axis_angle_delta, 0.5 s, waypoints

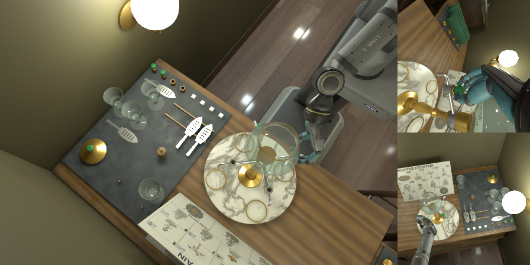R 524 -23 273, 46 -25 -85, 50 87 1, 17, tips 13 24 105, 21 55 105, 5 54 105. Base. Camera 864 -107 1044, -27 -21 -94, -60 80 0

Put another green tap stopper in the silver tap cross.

position: 0.0 0.0 0.0; rotation: 0.01 -0.76 -0.65 0.6; gripper: 2.8; thumb: 0.0 -0.6 0.0; index: 0.0 0.4 0.0; middle: 0.0 0.5 0.0
base: 0.0 0.0 0.0
